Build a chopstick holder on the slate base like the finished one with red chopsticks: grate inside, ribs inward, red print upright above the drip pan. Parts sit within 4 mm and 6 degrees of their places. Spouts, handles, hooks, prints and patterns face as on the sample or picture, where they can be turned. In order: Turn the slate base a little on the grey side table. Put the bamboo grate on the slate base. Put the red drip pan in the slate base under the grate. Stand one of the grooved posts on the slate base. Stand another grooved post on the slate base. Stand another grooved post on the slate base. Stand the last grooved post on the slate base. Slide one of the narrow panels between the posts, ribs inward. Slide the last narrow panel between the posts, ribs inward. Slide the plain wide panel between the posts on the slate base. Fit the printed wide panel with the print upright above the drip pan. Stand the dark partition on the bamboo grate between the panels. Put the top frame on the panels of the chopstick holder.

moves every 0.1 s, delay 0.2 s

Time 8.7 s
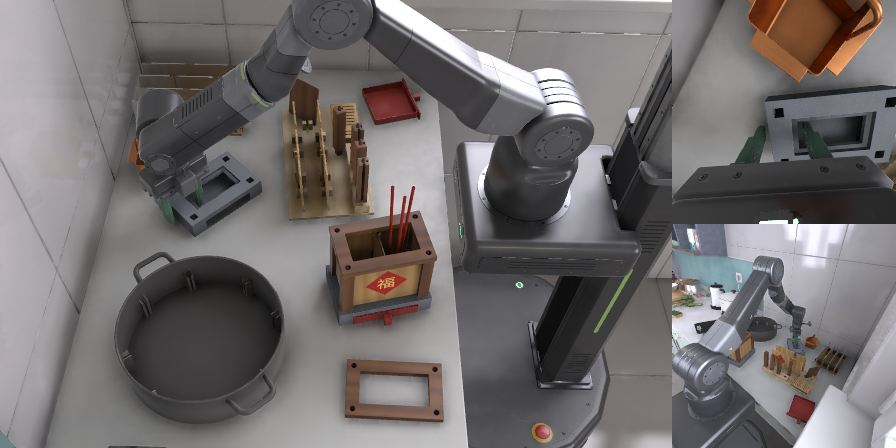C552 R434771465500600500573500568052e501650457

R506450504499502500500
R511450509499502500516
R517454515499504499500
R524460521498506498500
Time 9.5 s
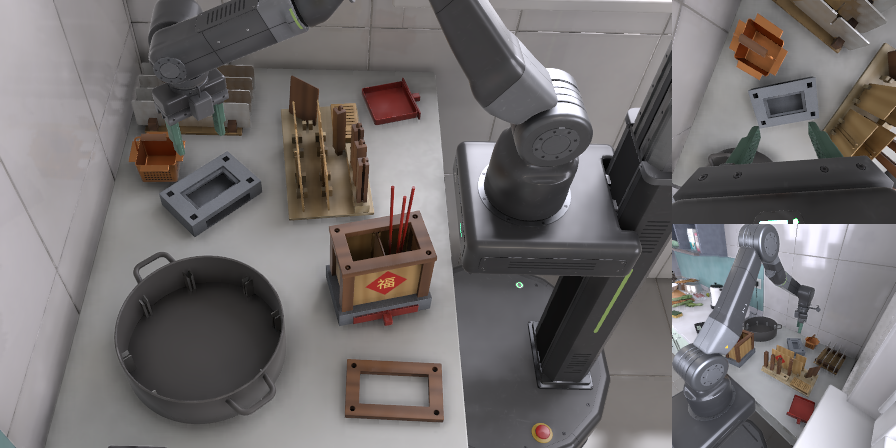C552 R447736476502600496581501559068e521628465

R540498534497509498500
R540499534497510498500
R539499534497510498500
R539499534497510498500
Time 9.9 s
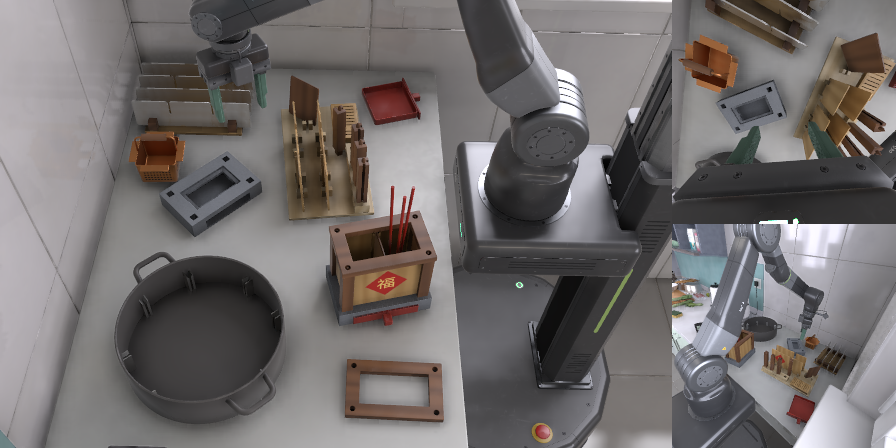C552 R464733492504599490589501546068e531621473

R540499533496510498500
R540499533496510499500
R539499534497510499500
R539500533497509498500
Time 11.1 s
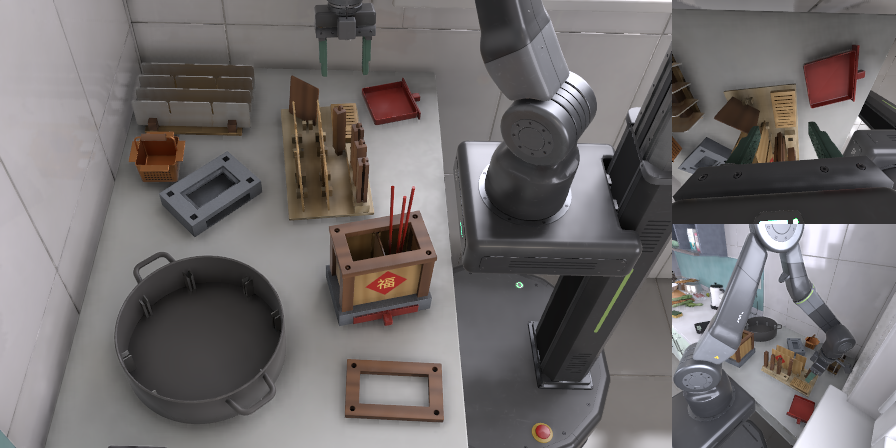C552 R507749531502596474600501509068e544619499

R500521499
R501511499
R501505499
hold
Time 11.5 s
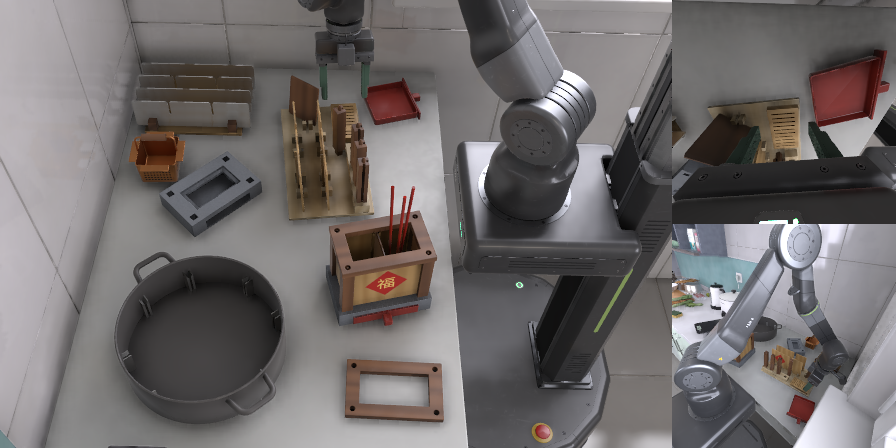C552 R507763531502597474600500509068e535627506

hold
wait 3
R500500498
hold
hold
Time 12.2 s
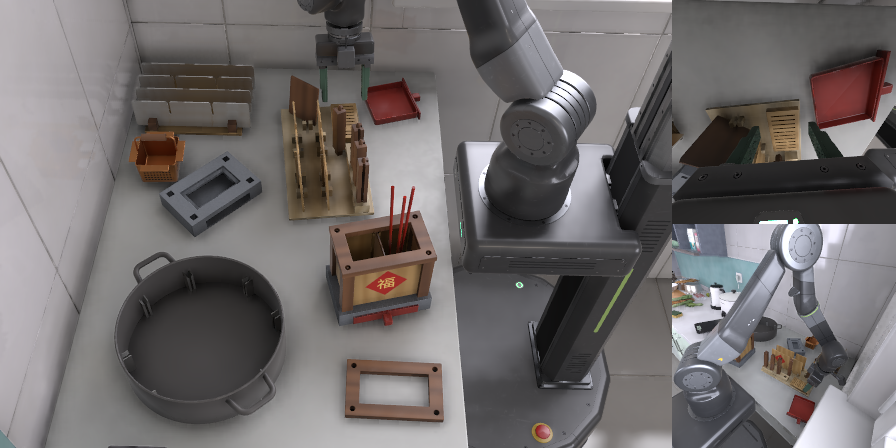C552 R507764531502597474600500509068e534627507

hold
R501504499
R501510499
R501514499
R501514499
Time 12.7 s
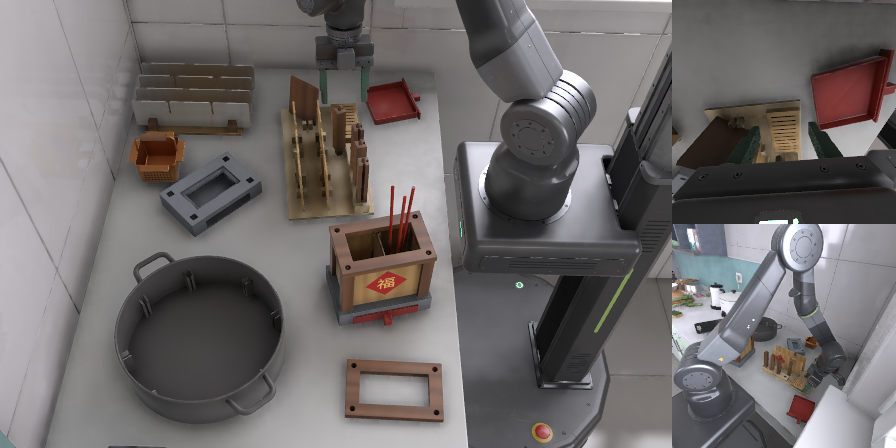C552 R507765531502597474600500509068e533628507

R501510499
R500505499
hold
hold
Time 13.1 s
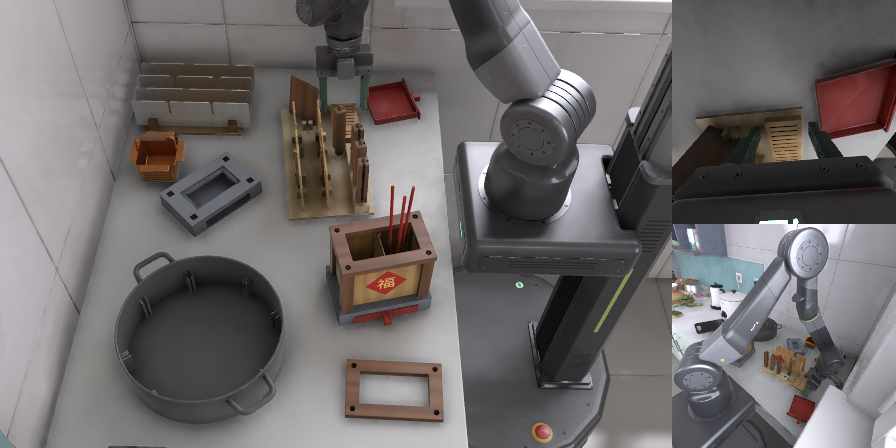C552 R507771531502597474600500509068e530631510

R501499499500501500460
R501499499500501500460
R501499499500500500460
hold
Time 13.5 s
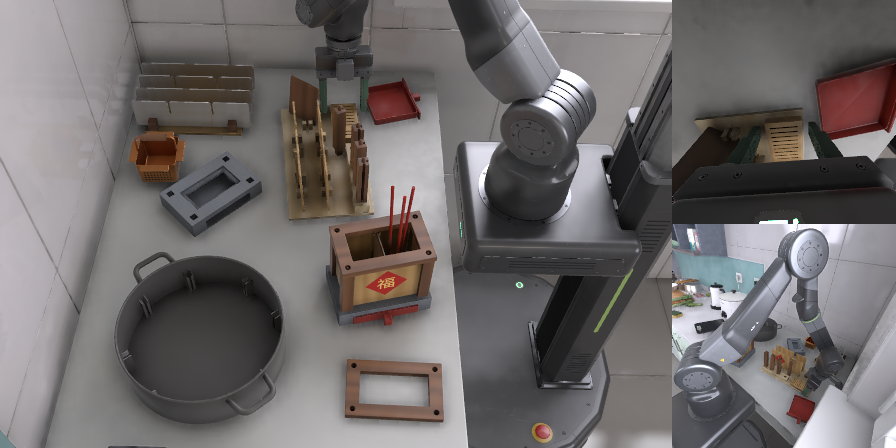C552 R507771531502597474600500508068e530632510

hold
R501499499500500500460
R501499499500500500490
R501499499500500500490
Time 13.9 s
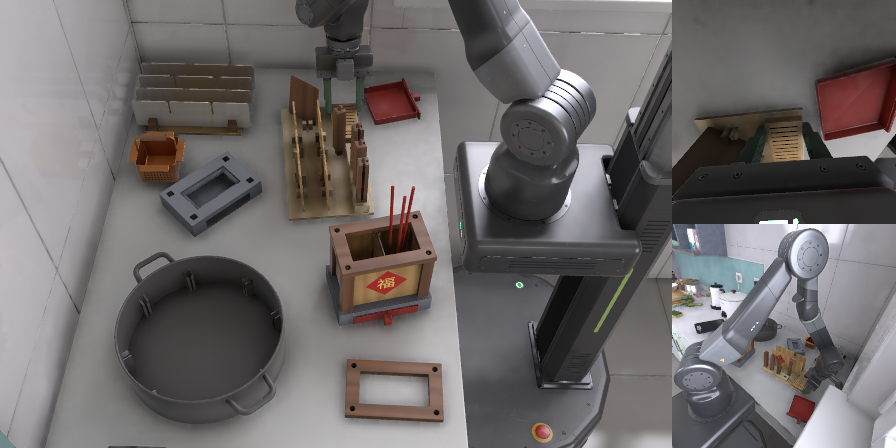C552 R507771531502596474600500508051e530632510

R501499499500500500490
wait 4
R500492499
R500482499
R501467499
R501456499
R501450499
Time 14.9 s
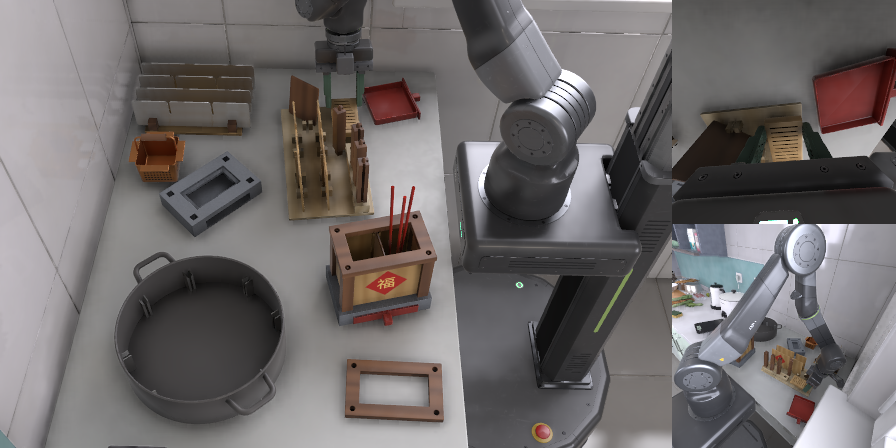C552 R507765531502596474600500508051e532630508

R500448498500498500500
R495448494500494500500
R490452488500490500500
R482459481500482500500
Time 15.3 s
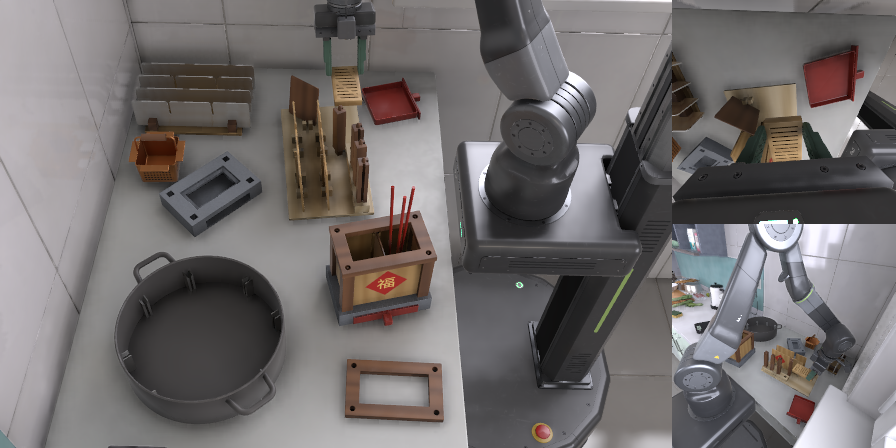C552 R506743531503597474599500511051e544619499

R476468475500475500500
R471479472499472500500
R469488471499470500500
R469495470500470500500
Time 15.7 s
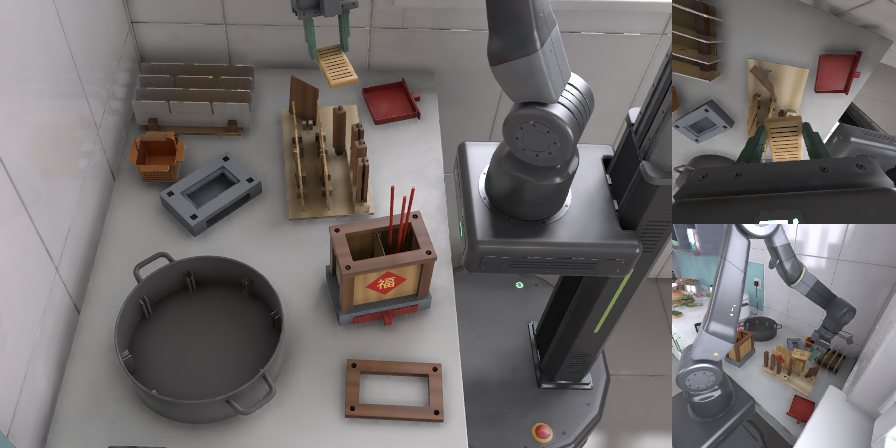C552 R498727521510597477591500540051e550614489

R470499470500470500500
R469500471500470500500
R469500472500470500500
R469500471499470500500
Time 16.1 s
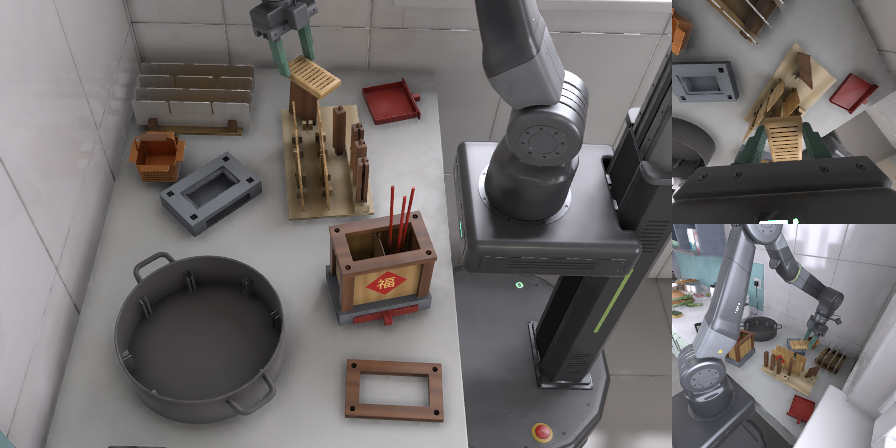C552 R484725508520597484563500578051e542616482

R469500471499470501500
R469500471500470501500
R469500472500469500500
R468503472500469500500
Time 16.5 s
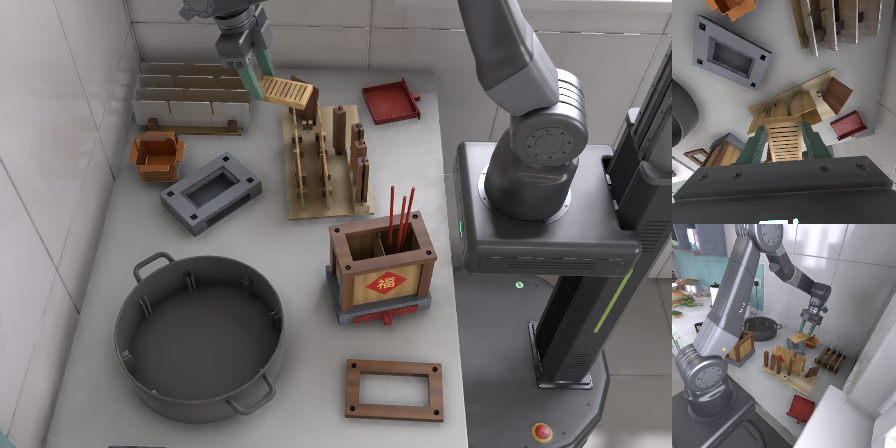C552 R469725495526597494521500598051e532621475

R468507472500470501500
R469512472500471500500
R469519473500471500500
R471529475500473501500
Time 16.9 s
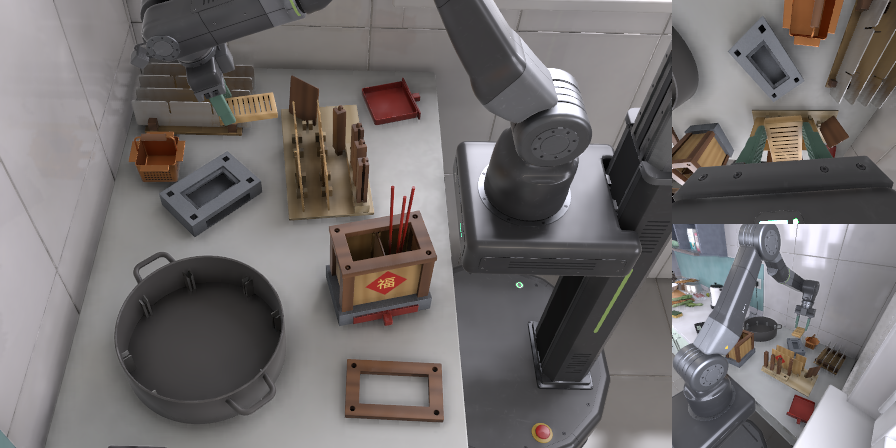C552 R455727483525596507473500596051e522627467

R475536479500477501500
R481542484500482500500
R487546489499488500500
R493543494499493501500
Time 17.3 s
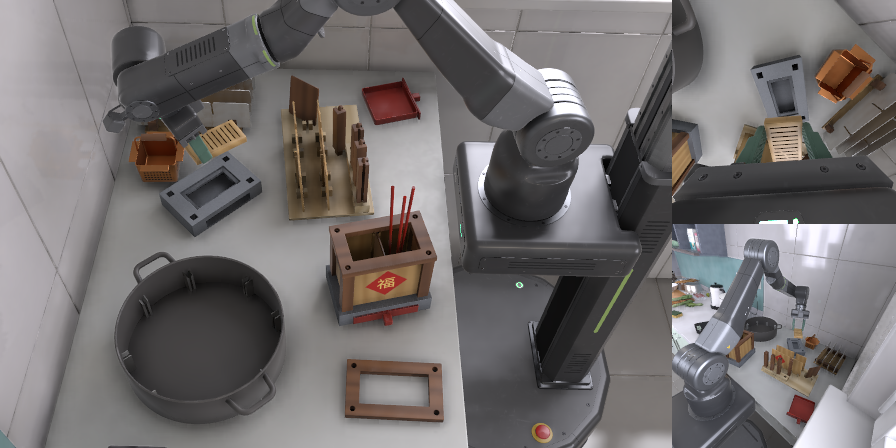C552 R443741472521596517439500579051e512637458

R497536497500496501500
R500525499
R501516500
R501507501
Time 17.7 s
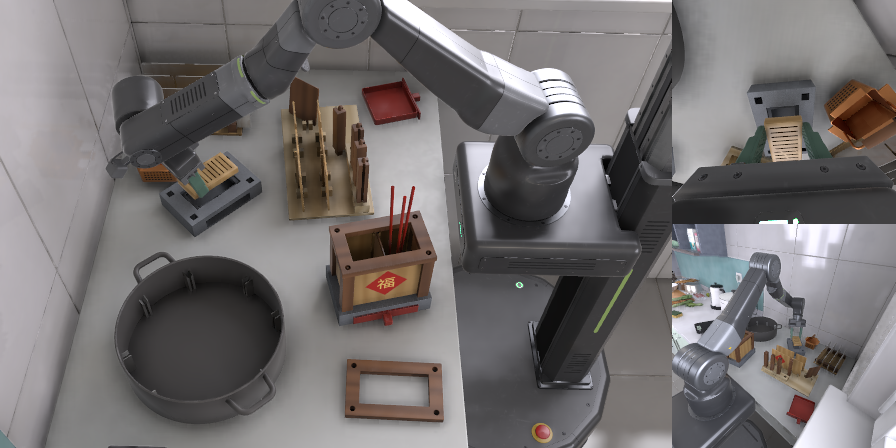C552 R439759469519596518431500572051e503647455

R501502501
hold
hold
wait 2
R501499501
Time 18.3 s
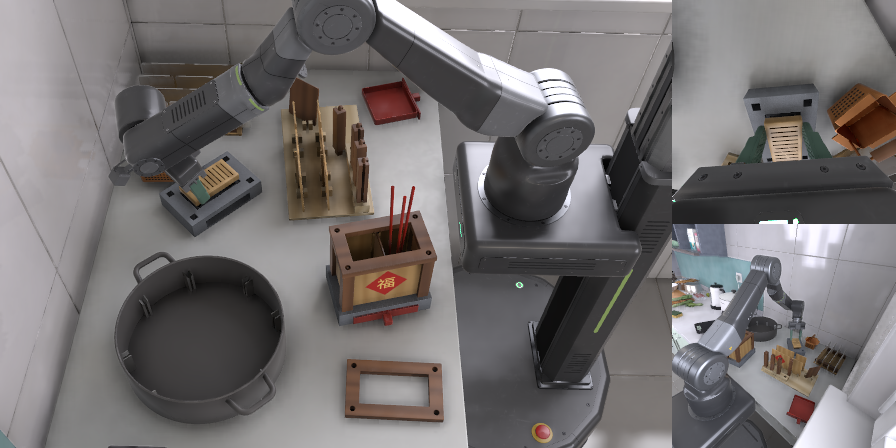C552 R439762469519596518431500572051e501649454

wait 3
R502501500
R502503500
R501504500
R501504500
R501504500
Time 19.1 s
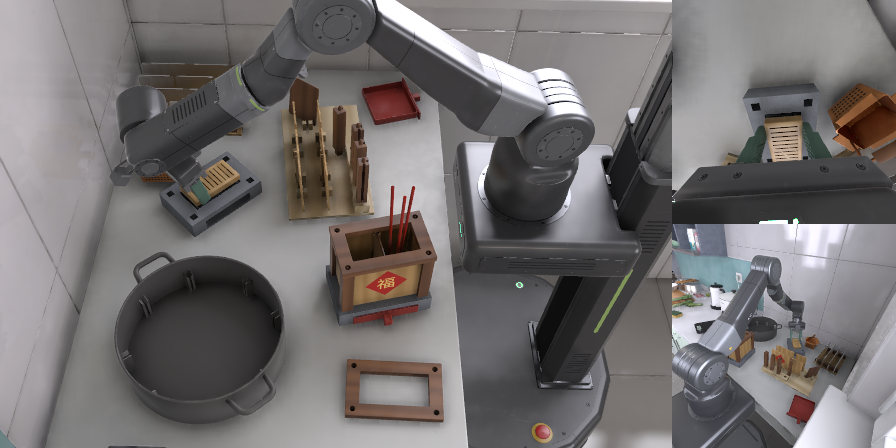C552 R440763469519596518431500572051e501650454

R501504501
R501503501
hold
hold
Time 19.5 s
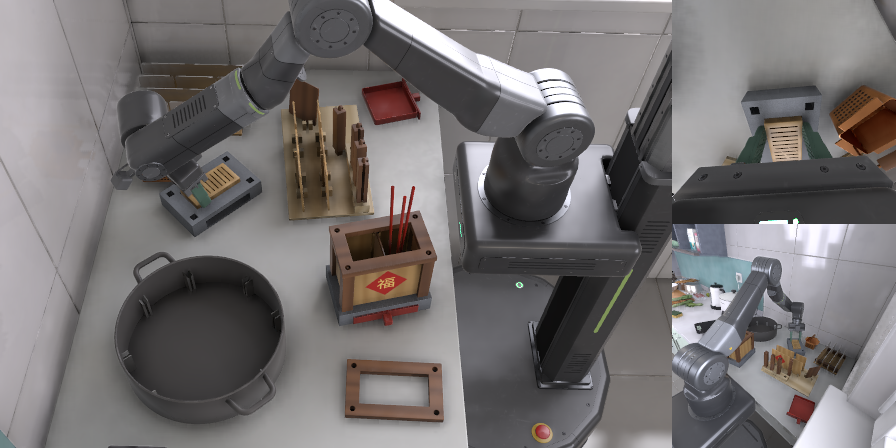C552 R440766469519596518431500572051e500651454

R501500500500500500513
hold
hold
hold
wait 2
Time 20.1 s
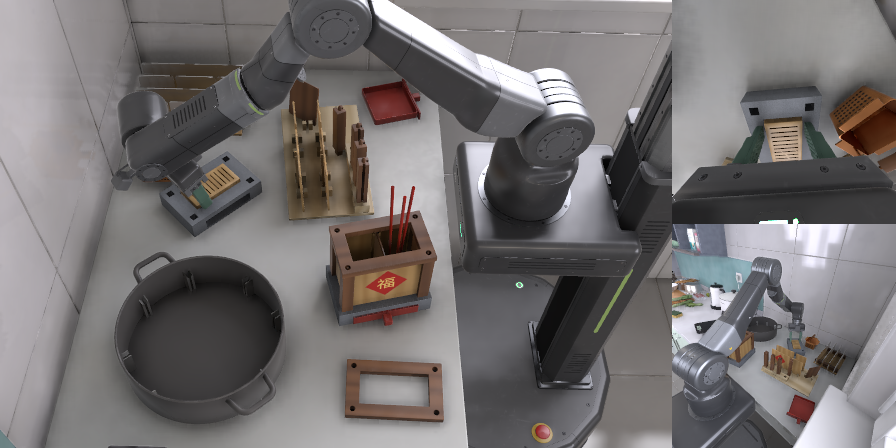C552 R440766469519597518431500572064e500651454

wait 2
R501491500499500501500
R501481500498500502500
R503467501495501505500
R506457503493501508460
R514453508492502510460
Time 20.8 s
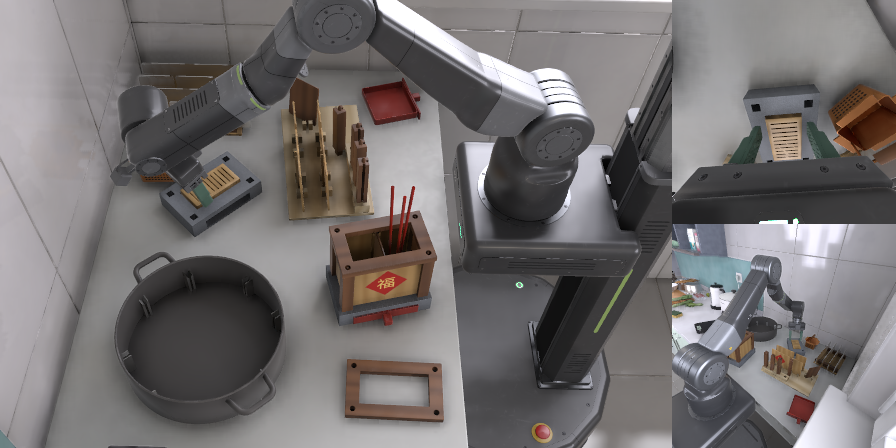C552 R440762469518597517431500572064e502648455

R522456513492504509460
R530465519494505507500
R537475523496506504469
R542484525498506502500
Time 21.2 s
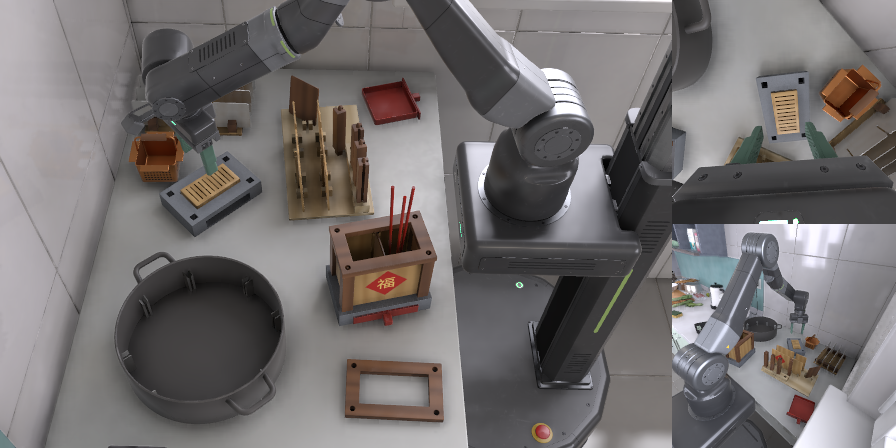C552 R445743473505600505434500575049e518631461

R545492527499506501500
R546497528499507501500
R546499528500507500500
R546499528501507499500
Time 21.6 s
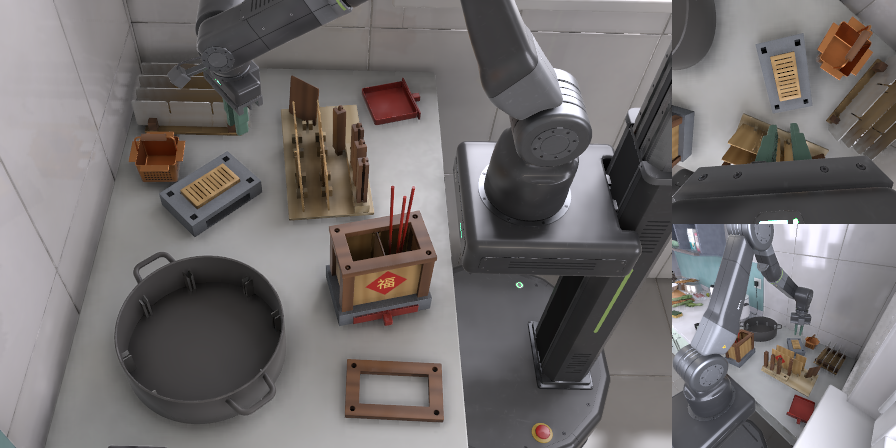C552 R463735484500600500441500581018e534619468

R546499528500507499500
R546499528500507500500
R546500528501507500500
R546500528501506500500
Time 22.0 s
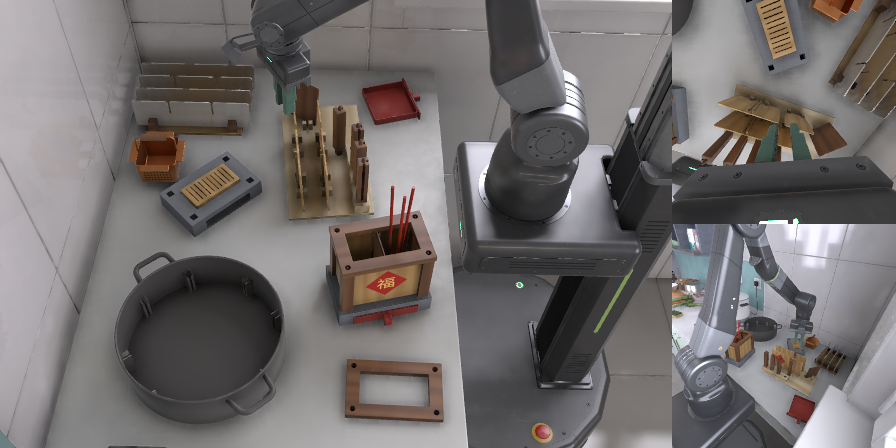C552 R483735497500600500450500587018e546613473

R546500528500506499500
R545503527500507499500
R544508527500507500500
R542516526501506500500
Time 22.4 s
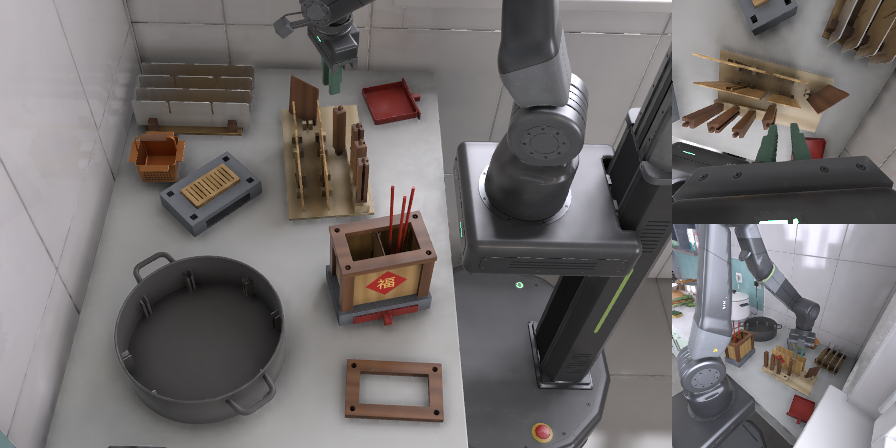C552 R503735510499600500459500591018e558609477

R538525523501506499500
R530536518500505499500
R522544514500503500500
R513544509
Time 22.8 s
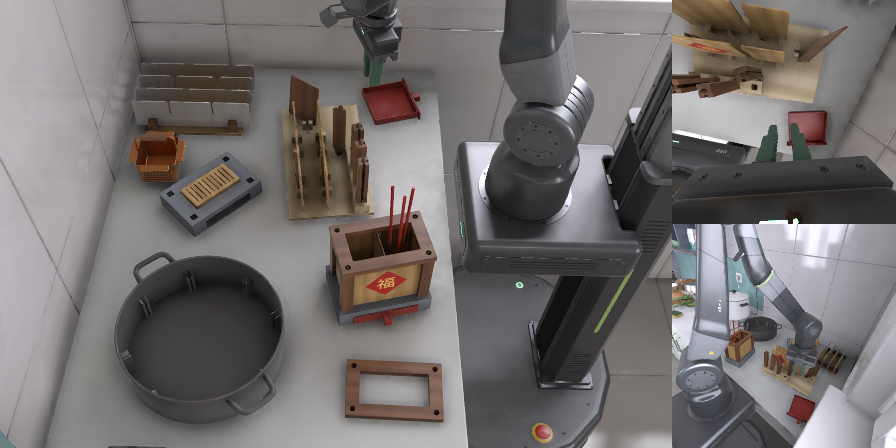C552 R521742522499600500469500595018e560609483

R507538504501501499500
R503527501
R501517499
R500508499
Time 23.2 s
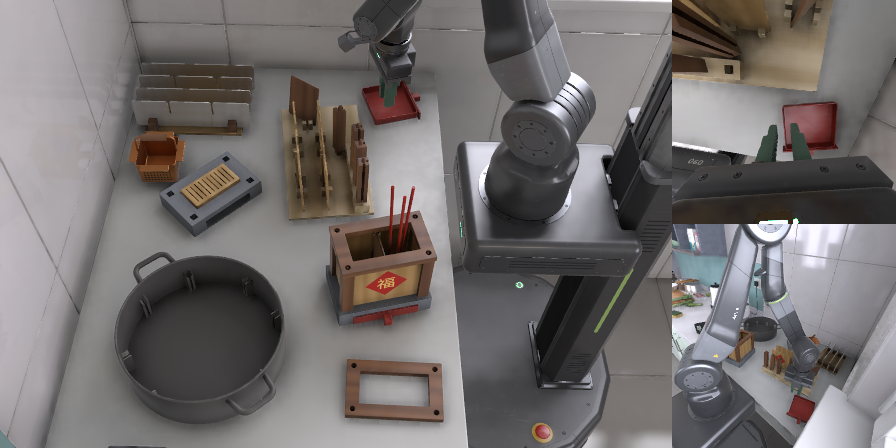C552 R528761526500600500472500596018e546617496

R500503499
hold
hold
hold
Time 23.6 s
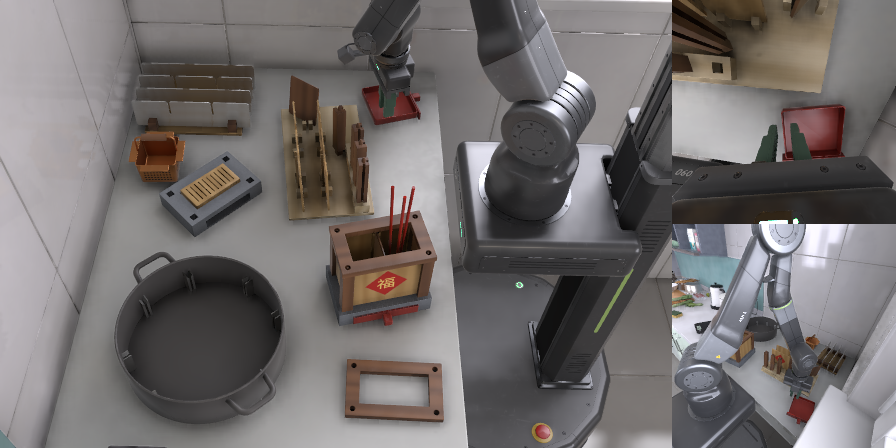C552 R528766526500600500472500596018e541620499

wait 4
R500505498
R500511498
R500515498
R500515499
R500510499
